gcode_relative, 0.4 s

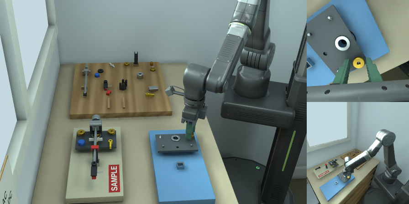R 258 459 75, 0 -1 -100, -11 -99 1, 34. Base. Camera 162 1512 888, 18 -81 -55, -97 -24 4

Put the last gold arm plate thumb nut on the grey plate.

G91 G1 X35.4 Y-46.1 Z38.1 A0.3 B0.1 C-1.9 S34.2
